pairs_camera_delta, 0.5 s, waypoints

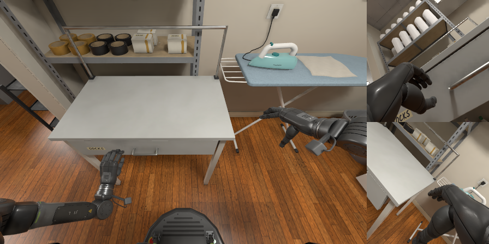R 324 28 523, -10 41 90, -36 -86 35, 96, tips 15 -12 123, 22 106 124, 4 107 126, -13 107 122, -28 104 102. L -299 167 700, 5 -43 90, -3 90 43, 29, tips 15 -25 124, 21 -69 126, 4 -69 126, -13 -69 122, -28 -72 109. Base. Head 0 49. Camera 1386, 0 -63 -77

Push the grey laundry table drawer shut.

R: position x=+0 y=+0 z=+0 rotation rx=+0.1 ry=-0.1 rz=-0.2 thumb thumb_x=+0 thumb_y=+0 thumb_z=+0 index index_x=+0 index_y=+0 index_z=+0 middle middle_x=+0 middle_y=+0 middle_z=+0 ring ring_x=+0 ring_y=+0 ring_z=+0 little little_x=+0 little_y=-1 little_z=+0 | L: position x=+1 y=+19 z=-16 rotation rx=+0.3 ry=+0.0 rz=+0.1 grip=+1 thumb thumb_x=+0 thumb_y=+0 thumb_z=+0 index index_x=+0 index_y=+0 index_z=+0 middle middle_x=+0 middle_y=+0 middle_z=+0 ring ring_x=+0 ring_y=-1 ring_z=+0 little little_x=+0 little_y=+0 little_z=+0 | base forward=+0 left=+0 turn_left=+0.0
